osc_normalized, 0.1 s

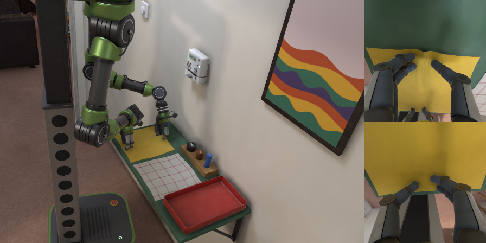R 184 -3 838, 0 0 -100, 25 -97 0, 29, tips 0 -21 146, 12 19 146, -12 30 147. L 384 39 838, 0 1 -100, 23 -97 -1, 30, tips 0 20 146, 12 -29 147, -12 -25 147. Base. Camera -78 -1355 1929, 31 77 -56, 95 -29 13

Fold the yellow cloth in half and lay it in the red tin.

[0.000, 0.000, 0.000, 0.000, 0.000, 0.000, 0.69, 0.000, 0.009, 0.000, 0.000, -0.012, 0.000, 0.000, 0.000, 0.000, 0.000, 0.000, 0.000, 0.000, 0.000, 0.000, 0.77, 0.000, -0.010, 0.000, 0.000, 0.000, 0.000, 0.000, 0.000, 0.000, 0.000, 0.000, 0.000]
